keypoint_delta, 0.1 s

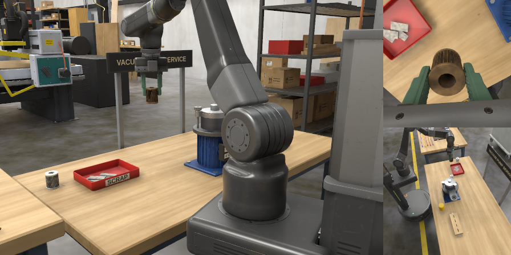R -142 190 1241, 0 100 0, 97 0 24, 43. Base. Camera 514, 0 25 97, 100 0 0

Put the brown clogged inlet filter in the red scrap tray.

R497504500505500501496500499 B500500500
